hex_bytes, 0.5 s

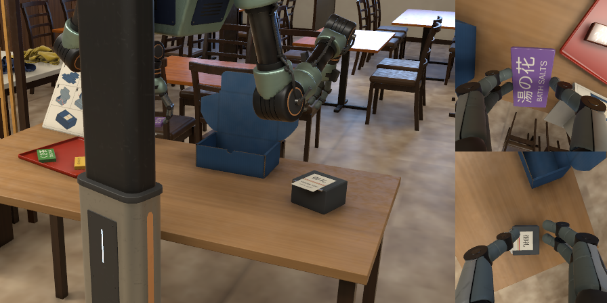R 248 429 1643, -22 93 28, 65 -8 75, 33, tips 0 -26 146, 12 25 147, -12 25 147. L -229 582 1969, 7 100 -4, -99 7 13, 53, tips 0 36 145, 12 -35 147, -12 -35 146. Base. Camera 715, 1 33 94, 100 -3 0

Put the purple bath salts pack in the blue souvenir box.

7FB8017FF800800800BB78008008008008008008008008008941D586D842841AEFB1A800800800800800800800800800800800800
